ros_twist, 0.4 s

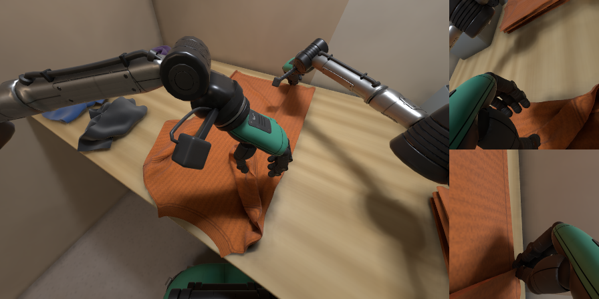R 822 -291 28, 28 -51 -81, 94 34 11, 0, tips 14 45 123, 23 52 126, 5 45 124, -13 47 121, -27 49 109. L 374 -70 79, 1 -4 -100, 8 100 -4, 40, tips 15 -20 124, 21 -74 125, 4 -75 126, -13 -75 122, -27 -77 109. Base. Head 0 34. Camera 214 0 346, 62 0 -78, 0 -100 0

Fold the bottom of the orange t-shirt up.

right_twist: {linear: {x: 0.000, y: 0.000, z: 0.000}, angular: {x: 0.00, y: 0.00, z: 0.00}}
right_gripper: {position: 0.000}
right_thumb: {thumb_x: 0.000, thumb_y: 0.000, thumb_z: 0.000}
right_index: {index_x: 0.000, index_y: 0.000, index_z: 0.000}
right_middle: {middle_x: 0.000, middle_y: 0.000, middle_z: 0.000}
right_ring: {ring_x: 0.000, ring_y: 0.000, ring_z: 0.000}
right_little: {little_x: 0.000, little_y: 0.000, little_z: 0.000}
left_twist: {linear: {x: -0.071, y: 0.010, z: 0.012}, angular: {x: 0.00, y: 0.00, z: 0.00}}
left_gripper: {position: 0.039}
left_thumb: {thumb_x: 0.000, thumb_y: 0.000, thumb_z: 0.000}
left_index: {index_x: 0.000, index_y: 0.000, index_z: 0.000}
left_middle: {middle_x: 0.000, middle_y: 0.000, middle_z: 0.000}
left_ring: {ring_x: 0.000, ring_y: 0.000, ring_z: 0.000}
left_little: {little_x: 0.000, little_y: 0.000, little_z: 0.000}
cmd_vel: {linear: {x: 0.000, y: 0.000}, angular: {z: 0.000}}
head: {pan: 0.00, tilt: 0.00}
